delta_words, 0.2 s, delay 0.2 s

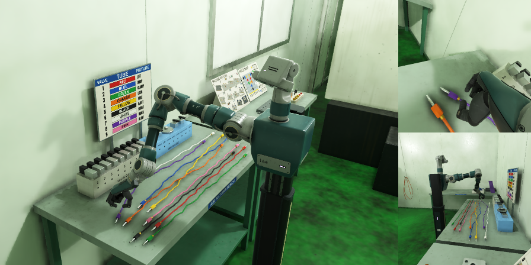R -305 943 1247, -2 100 -9, -100 -1 6, 11, tips 17 28 106, 18 64 107, 6 43 74, -10 40 66, -22 39 59. Base. Camera 979, 2 42 91, 100 -4 0

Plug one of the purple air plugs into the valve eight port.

R left 2 down 38 near 12 tipaway 0 open 1t500500501i499502501m500500499r500500500l500500500 B500500500
